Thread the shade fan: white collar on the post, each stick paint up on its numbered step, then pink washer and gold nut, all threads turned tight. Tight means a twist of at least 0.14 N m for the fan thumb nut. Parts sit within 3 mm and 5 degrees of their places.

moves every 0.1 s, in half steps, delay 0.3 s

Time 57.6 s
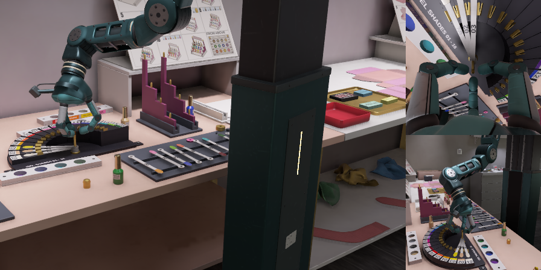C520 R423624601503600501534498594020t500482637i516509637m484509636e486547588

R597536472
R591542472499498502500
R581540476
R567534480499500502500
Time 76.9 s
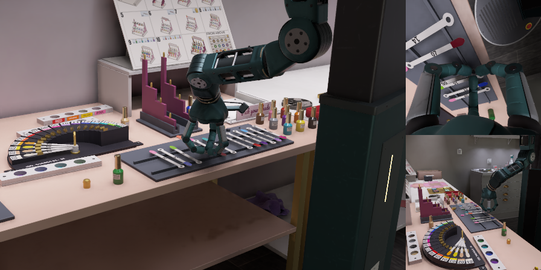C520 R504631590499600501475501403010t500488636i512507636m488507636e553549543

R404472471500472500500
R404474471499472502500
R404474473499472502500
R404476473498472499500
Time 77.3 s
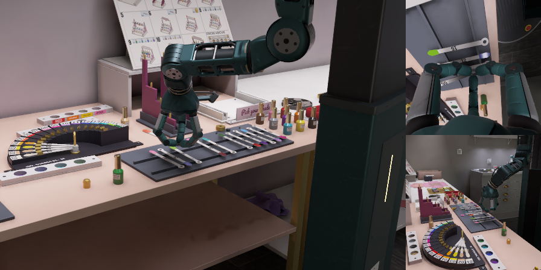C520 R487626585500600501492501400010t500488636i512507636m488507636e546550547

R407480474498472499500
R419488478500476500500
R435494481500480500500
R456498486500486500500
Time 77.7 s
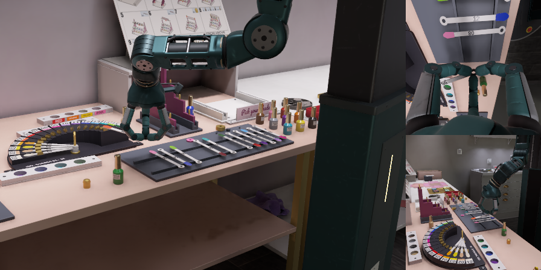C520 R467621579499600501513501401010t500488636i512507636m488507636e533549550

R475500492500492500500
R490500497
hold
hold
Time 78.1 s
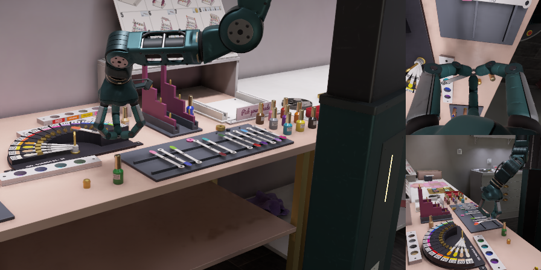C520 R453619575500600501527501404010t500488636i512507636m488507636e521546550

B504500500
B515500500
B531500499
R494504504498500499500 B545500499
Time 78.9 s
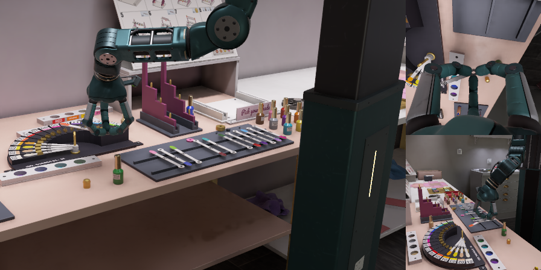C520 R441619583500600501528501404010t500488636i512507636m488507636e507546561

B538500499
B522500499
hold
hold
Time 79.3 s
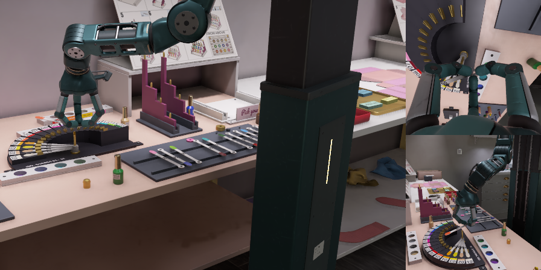C520 R424620597500600500528500404010t500488636i512507636m488507636e493546572

hold
hold
hold
hold
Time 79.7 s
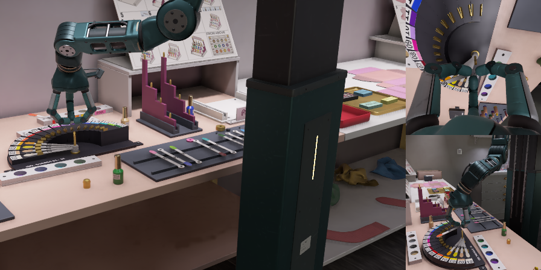C520 R420619600500600500528500404010t500488636i512507636m488507636e489546575

hold
hold
hold
hold
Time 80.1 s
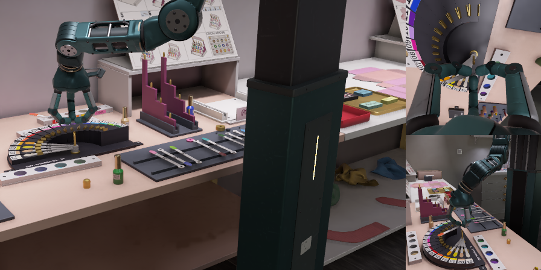C520 R420619601500600500528500404010t500488636i512507636m488507636e489546575

hold
hold
hold
R502510501500494500500
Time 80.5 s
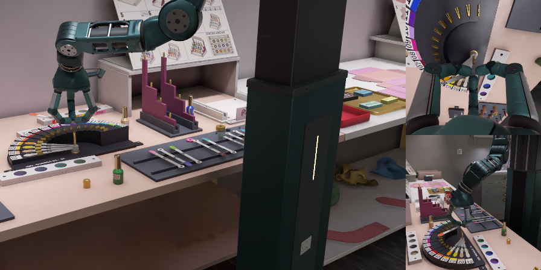C520 R421619600500600501528501404010t500488636i512507636m488507636e489546575

R504518501499486497500
R505524504499484497500
R503522505499484497500
R501522503
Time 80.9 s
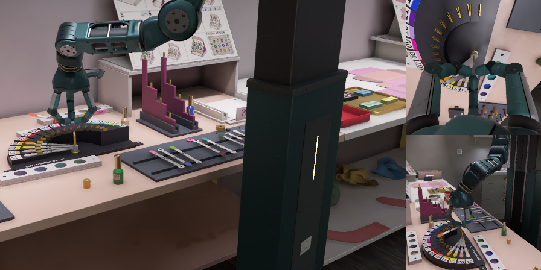C520 R420620600500600500530500404010t500488636i512507636m488507636e489546575

R500518500500496500500
R498516499
R500516500
R500522500
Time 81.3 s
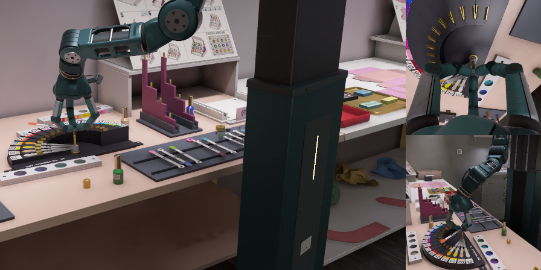C520 R421625601502600500539499408010t500488636i512507636m488507636e489546576

R500528500
R500534500
R499536502
R497522501
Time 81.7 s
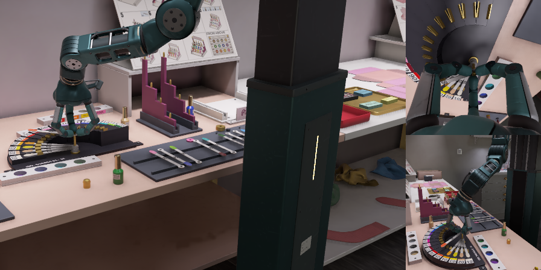C520 R421628601502600500539499408010t500488636i512507635m487507635e487545576

R500510500t500502499i497498498m504498498
R500502500t500501500i499499499m501499499
R500502500t500499500i500500499m499500500
Rt500498500i501501500m499501500
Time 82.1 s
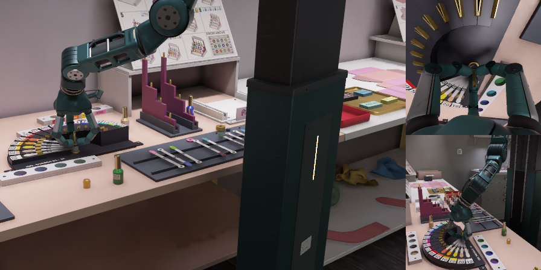C520 R421635601502600500539499408010t500488636i512507636m488507636e484544577

Rt500497500i502501500m498501500
Rt500495500i504502500m497502500
hold
Rt500497500
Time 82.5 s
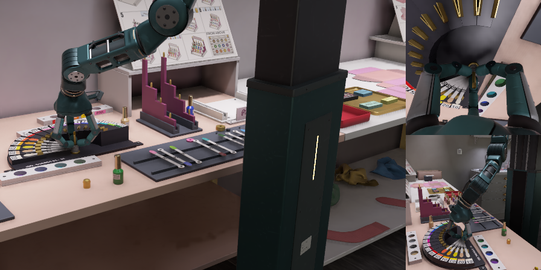C520 R421635601502600500539499408011t500487636i512507636m487507636e484544577

hold
hold
hold
R500480500
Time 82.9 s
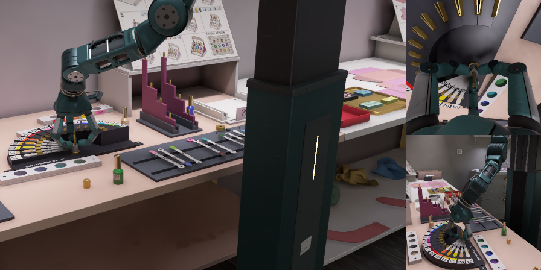C520 R421635601502600500539499408019t500482636i515509636m484509636e484544577

R502460501
R506442500
R512436502500504500500
R538450506500516500500
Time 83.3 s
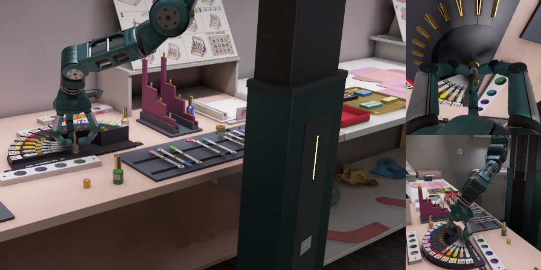C520 R421632601502600500539499408020t500482636i516509636m484509636e485545577

R565472513500528500500
R582490518500536500500
R582500524500538500500
R579508530500538500500
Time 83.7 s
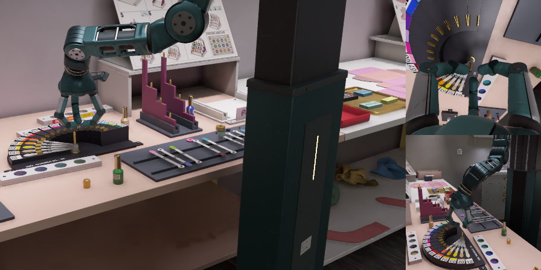C520 R428621602501600500530500405020t500482636i516509636m484509636e496548575

R574510532502538501500
R571512533502538501500
R571512533500538500500
R574512532500538500500
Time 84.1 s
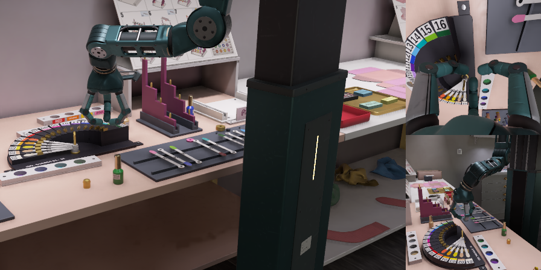C520 R443621607500600499506499400020t500482636i516509636m484509636e505549574

R574510532500538500500
R574510532502538501500
R574510532501538498500
R574510532501538498500
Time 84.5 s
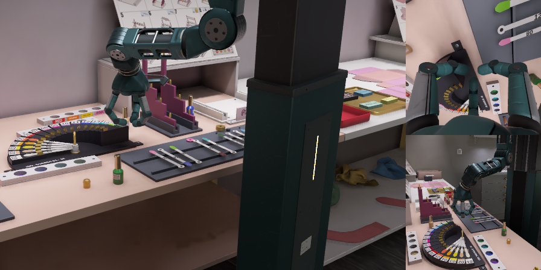C520 R458624614499600500478500402020t500482636i516509636m484509636e513550573

R571510533502538501500
R572512532502538501500
R574512532500538500500
R574510532500538500500
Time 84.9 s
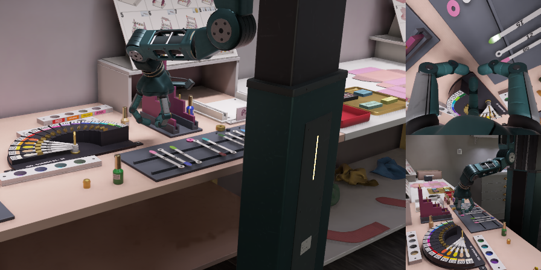C520 R474626621499600500452499412020t500482636i516509636m484509636e518550570

R574510532500538500500
R572510532500538500500
R571510533500538500500
R573510534502538501500
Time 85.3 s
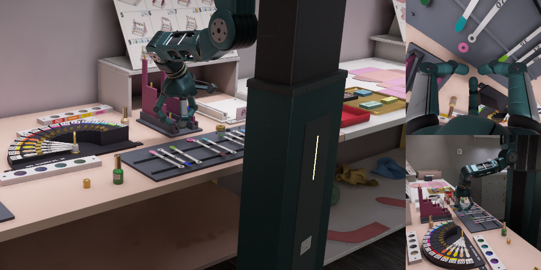C520 R491628628498600500428498431020t500482636i516509636m484509636e518550567

R573510534502538501500
R574512532500538500500
R572510532500536500500
R566508530500534500500
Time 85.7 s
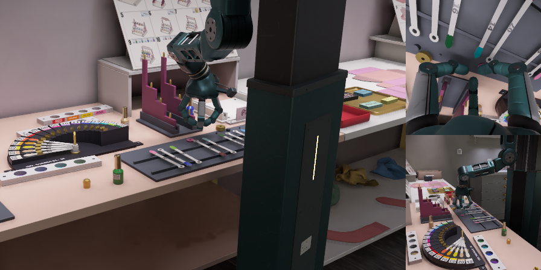C520 R506631635496600501411497454020t500482636i516509636m484509636e515550569

R558508527501530498500
R542506520499522497500
R526504510500514500500
R511500504
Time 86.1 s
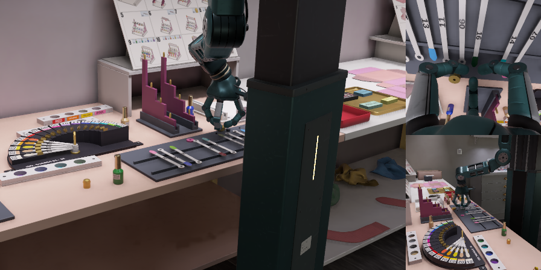C520 R520633641496600501403496477020t500482636i516509636m484509636e514550576

R504500501501502498500
hold
hold
hold
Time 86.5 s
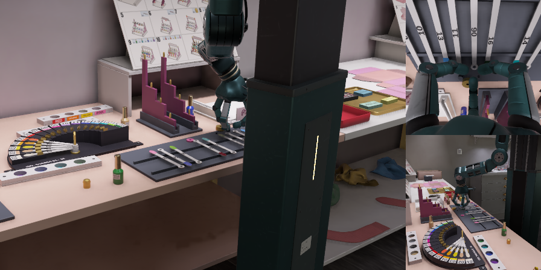C520 R524633643496600501402496483020t500482636i516509636m484509636e514550578

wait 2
R497510497
R495520496499498502500
R496522499
R497516501
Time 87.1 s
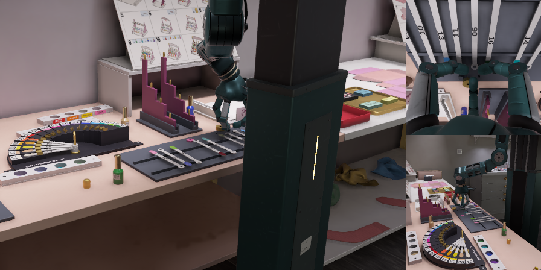C520 R524633643497600501401497483020t500482636i516509636m484509636e514550578

R499510502
R499506502
hold
hold
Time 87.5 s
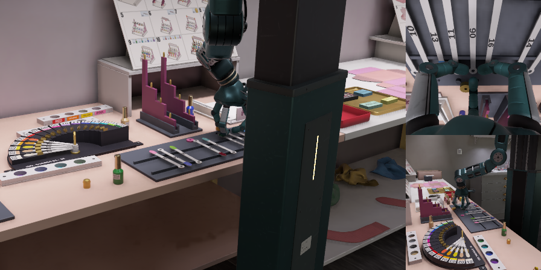C520 R523637642496600501402496482020t500482636i516509636m484509636e513550580

hold
Rt500505500i496498500m504498500
R500502500
Rt500505500
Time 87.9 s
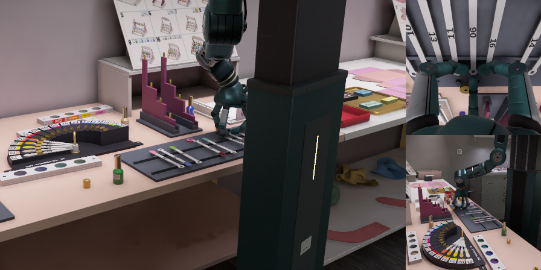C520 R523638643496600501402496482020t500482636i516509636m484509636e513550580

Rt500499500i499500500m501500500
Rt500501499i497498498m503498498
Rt500503498i496498497m504498497
Ri496498498m504498498
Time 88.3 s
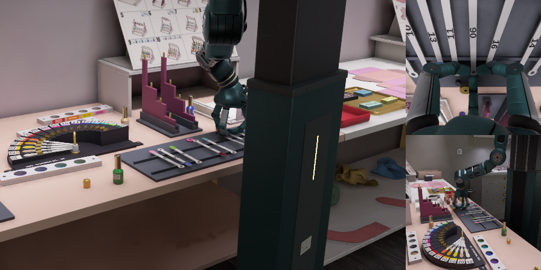C520 R523638643496600501402496482012t500487636i512507636m487507636e513550580

hold
hold
hold
R501496498
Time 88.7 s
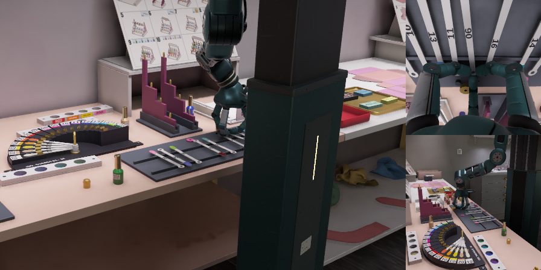C520 R523638643496600501402496482010t500487636i512507636m488507635e513550580

R499488497
R495476496500504500500
R489468496500508500500
R473472491498520499500
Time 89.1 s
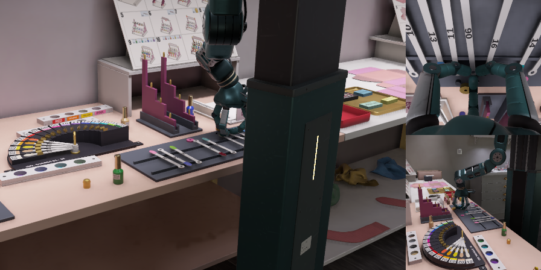C520 R523638643496600501402496482010t500487636i512507636m488507636e513550580

R457482484498532499500
R447492481498538499500
R446498478498540499500
R448500479498540499500
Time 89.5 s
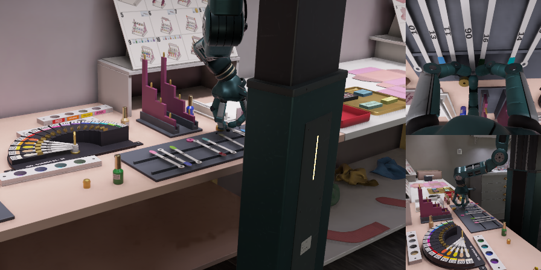C520 R519632641496600501400496492010t500487636i512507636m488507636e513550578

R447500481499540502500
R448500479499540502500
R446500478497540501500
R445500480497540501500
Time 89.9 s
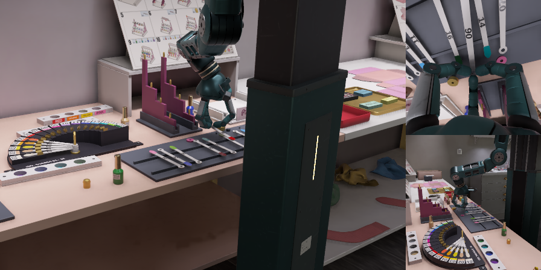C520 R509631637498600502402497518010t500487636i512507636m488507636e512549580

R447502481499540502500
R447504481499540504500
R447504481499540504500
R447502481499540502500
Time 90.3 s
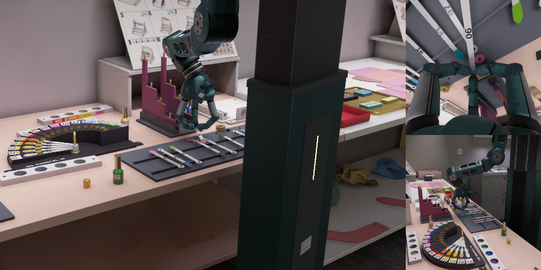C520 R497631632498600502412497548010t500487636i512507636m488507636e508549584

R447502481499540502500
R445500480499540504500
R447498481499540504500
R447494483499540504500
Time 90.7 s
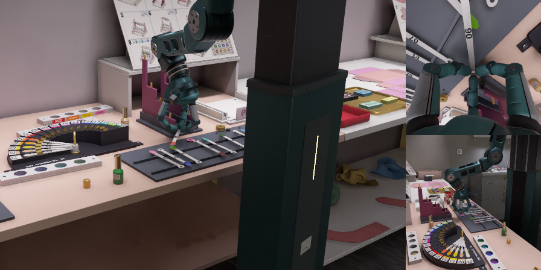C520 R487632629497600503427496569010t500487636i512507636m488507636e506548586

R449490482497540501500
R450486480497540501500
R450484480497540503500
R450480480497540503500
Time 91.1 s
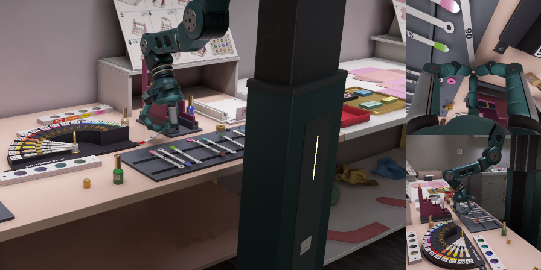C520 R476632625496600503450495587010t500487636i512507636m488507636e503548588

R452474480497540503500
R450472478497540501500
R452472478496540501500
R452474478496540501500
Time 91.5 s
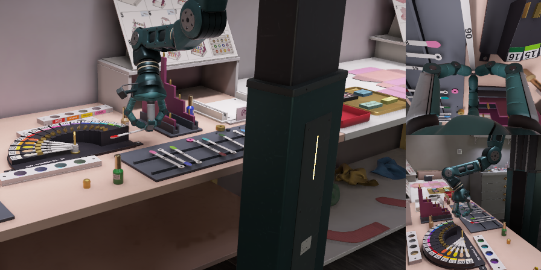C520 R465628621496600503477497597010t500487636i512507636m488507636e502548588

R452476478497540501500
R452482478497540501500
R450486478497540501500
R450490480497540501500
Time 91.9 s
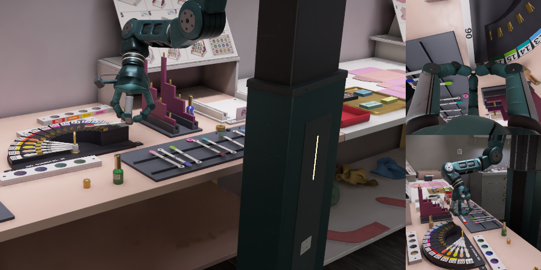C520 R455622616497600501506499600010t500487636i512507636m488507636e501548586

R450494478498540499500
R450498478498540499500t500502499i496498497m504499497
R450498478498540499500
R450500478498540499500
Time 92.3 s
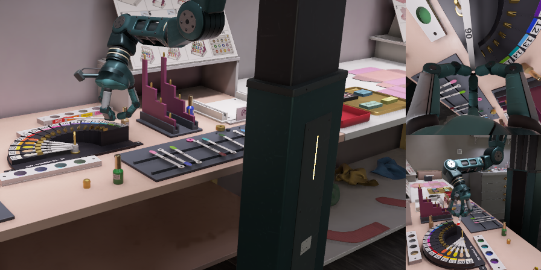C520 R443619611497600501538500593010t500487636i512507636m488507636e500548584

R452500478498540499500
R452504478498540499500
R456506481501536498500
R465506485501528498500
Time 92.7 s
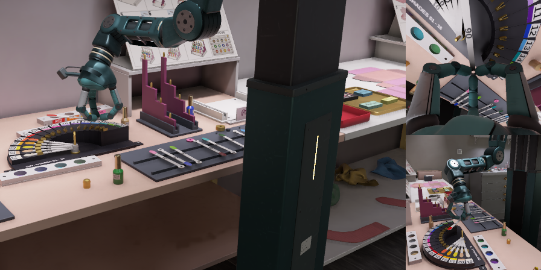C520 R433619606499600500563501578010t500487636i512507636m488507636e497548583

R476504490500520500500
hold
hold
R501500498
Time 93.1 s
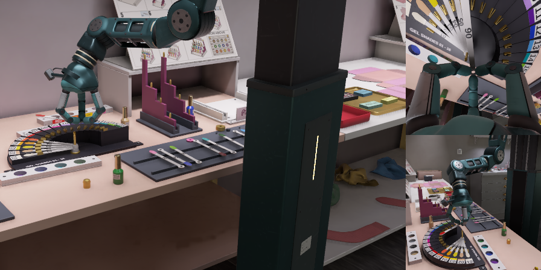C520 R425620603500600500578500562010t500487636i512507636m488507636e495547583

hold
R500500500
hold
hold
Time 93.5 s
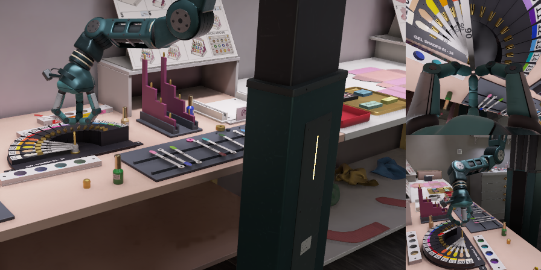C520 R423620602500600500581500559010t500487636i512507636m488507636e494547583

hold
R500492500
R500484500
R500484500
R500490500
R500496500
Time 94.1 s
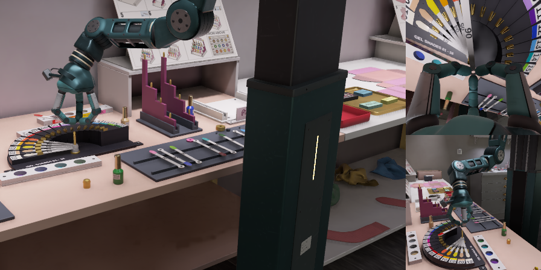C520 R423619602500600500581500559010t500487636i512507636m488507636e495547582

hold
hold
Ri495498497m504499498
hold
